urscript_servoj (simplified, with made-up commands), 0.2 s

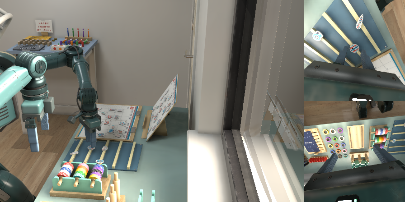R joints 131 68 -94 120 -59 111 -122, 315 -284 295, 0 0 -100, 0 100 0, 110. L joints 94 38 -107 114 -93 76 -75, 398 131 31, 0 0 -100, -50 87 0, 41. Torso joints 322. Base. Camera 576 -1168 795, 5 91 -41, 100 -5 2
right: servoj([2.2778, 1.1881, -1.6361, 2.1001, -1.0219, 1.9326, -2.1355])
right: rq_move(0)
left: servoj([1.6451, 0.6659, -1.8662, 1.9843, -1.6177, 1.3236, -1.3006])
left: rq_move(160)
set_torso([0.322])
set_base([0.000, 0.000, 0.0000])

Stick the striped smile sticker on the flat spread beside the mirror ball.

right: servoj([2.2802, 1.1859, -1.6346, 2.0963, -1.0190, 1.9356, -2.1353])
left: servoj([1.6494, 0.6647, -1.8778, 1.9827, -1.6166, 1.3129, -1.3022])
set_torso([0.321])
set_base([0.000, 0.000, -0.0001])
